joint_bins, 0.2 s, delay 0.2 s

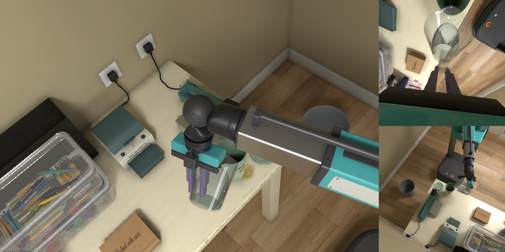R joints -21 97 150 21 -95 95, 641 332 1040, -11 34 -93, -95 -31 0, 22. Torso joints 690. Camera 286 465 1919, 49 -24 -83, -67 -72 -19

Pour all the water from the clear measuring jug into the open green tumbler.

128 128 128 128 128 128 0 128
